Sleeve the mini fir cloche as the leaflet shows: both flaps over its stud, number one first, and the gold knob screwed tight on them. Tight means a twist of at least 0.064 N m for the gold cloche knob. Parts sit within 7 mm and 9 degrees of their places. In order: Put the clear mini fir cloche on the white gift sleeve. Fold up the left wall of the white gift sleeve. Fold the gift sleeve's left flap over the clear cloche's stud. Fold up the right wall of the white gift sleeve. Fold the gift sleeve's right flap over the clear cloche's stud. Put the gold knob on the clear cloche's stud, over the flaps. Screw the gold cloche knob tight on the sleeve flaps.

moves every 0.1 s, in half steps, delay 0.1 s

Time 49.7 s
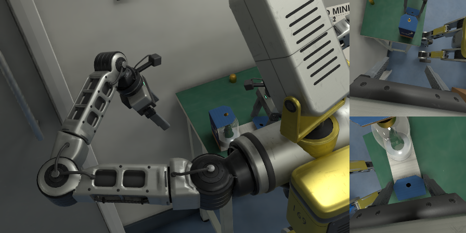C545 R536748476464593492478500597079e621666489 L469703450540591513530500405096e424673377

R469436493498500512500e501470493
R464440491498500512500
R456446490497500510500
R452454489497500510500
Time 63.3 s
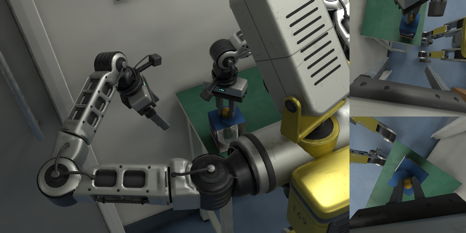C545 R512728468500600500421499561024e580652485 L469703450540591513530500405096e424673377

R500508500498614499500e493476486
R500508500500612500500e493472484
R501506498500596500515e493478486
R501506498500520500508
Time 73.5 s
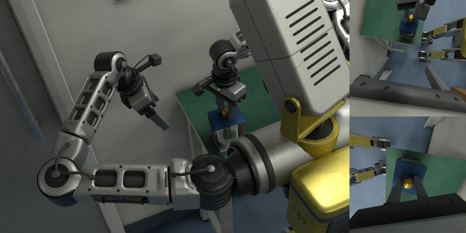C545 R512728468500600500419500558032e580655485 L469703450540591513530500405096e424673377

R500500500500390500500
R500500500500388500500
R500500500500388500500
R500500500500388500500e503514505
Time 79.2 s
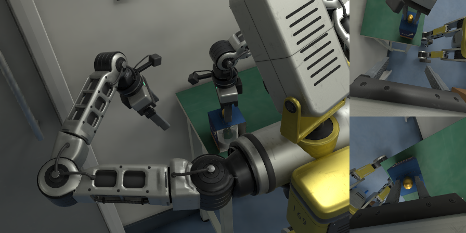C545 R512729468500600500485500599032e579651484 L469703450540591513530500405096e424673377

R500494500500398500500
R500496500500390500500e505518509
R500498500500388500500
R500500500500388500500
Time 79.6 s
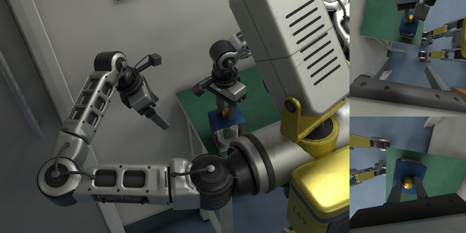C545 R512728468500600500419500559032e580655486 L469703450540591513530500405096e424673377

R500502500500388500500
R500500500500388500500e503514505
R500500500500388500500
R500500500500388500500
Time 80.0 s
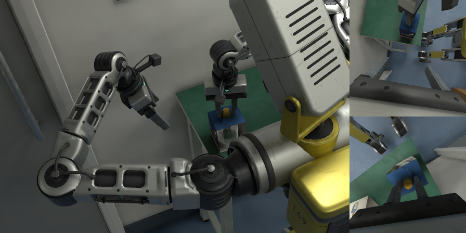C545 R512728468500600500402500479032e581659487 L469703450540591513530500405096e424673377

R500500500501390498500
R499500502501390498500
R500500500500388500500e500510503
R500500500500404500486
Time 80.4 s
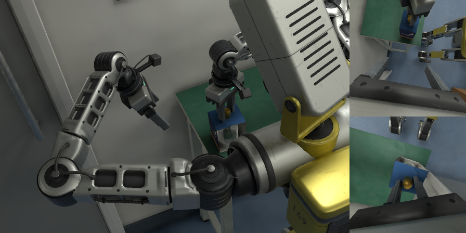C545 R512728468500600500449500414032e581663488 L469703450540591513530500405096e424673377

R500502500500480500500
R500506500500564500500
R500506500500604500500
R500508500500612500500e497486495
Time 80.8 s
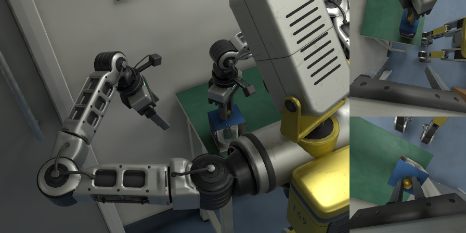C545 R512728468500600500430500428024e581662488 L469703450540591513530500405096e424673377

R500508500498614499500e495482493
R500508500498614499500
R500508500500614500500
R500508500500614500500
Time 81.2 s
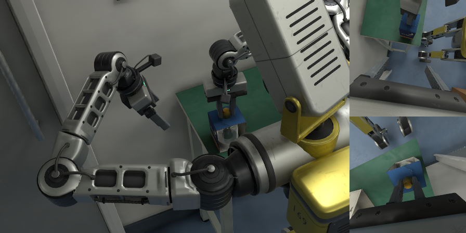C545 R512728468500600500400500503024e580659487 L469703450540591513530500405096e424673377

R500508500500614500500
R500508500500614500500e496480492
R501508498500614500500e495478491
R501508498500614500500e495480491
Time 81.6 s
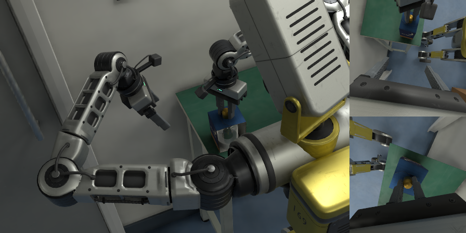C545 R512728468500600501435500576024e580654485 L469703450540591513530500405096e424673377

R501508498500612500500e495480491
R500508500500598500514e495482491
R501506498500522500508e498498499
R500502500500438500500
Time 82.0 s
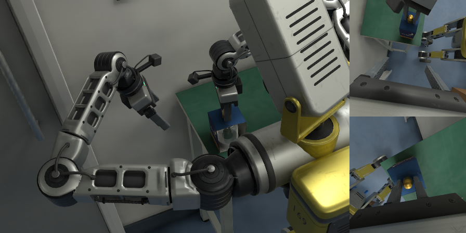C545 R512729468500600501485499599032e579652484 L469703450540591513530500405096e424673377

R500496500500398500500
R500496500500390500500
R500498500498388499500e502516507
R500500500498388499500
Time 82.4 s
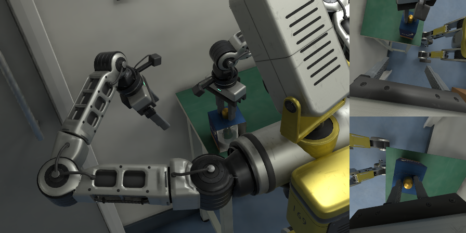C545 R512728468500600500419500558032e580656486 L469703450540591513530500405096e424673377

R500500500500388500500
R500500500500388500500
R500500500500390500500
R500500500500390500500e502512504
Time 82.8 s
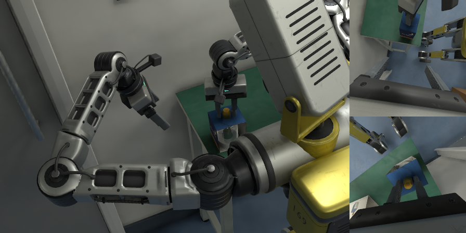C545 R512728468500600500402500480032e580660488 L469703450540591513530500405096e424673377

R500500500500388500500
R500500500500388500500
R500502500500388500500
R500500500500396500500
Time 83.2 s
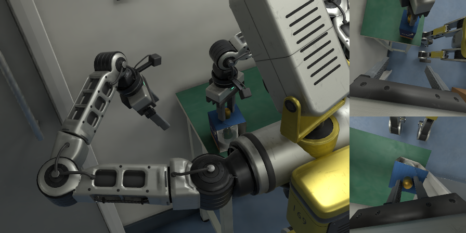C545 R512728468500600500449500414032e581664489 L469703450540591513530500405096e424673377

R500500500500436500500
R500500500500476500500
hold
R500500500500500500486
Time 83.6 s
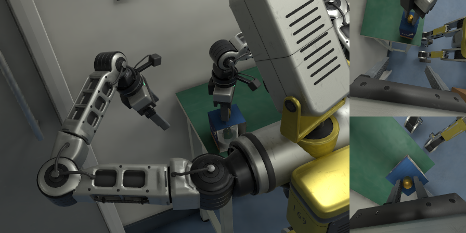C545 R512728468500600500477500403032e581665489 L469703450540591513530500405096e424673377

hold
hold
hold
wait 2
R500502500500546500500e500488497
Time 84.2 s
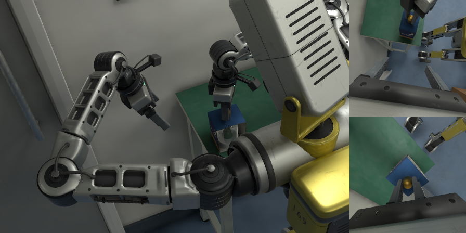C545 R512728468500600500476500403024e581665489 L469703450540591513530500405096e424673377

R500504500500592500500
R500506500501610498500
R500506500501612498500
R500508500500612500500e498486496
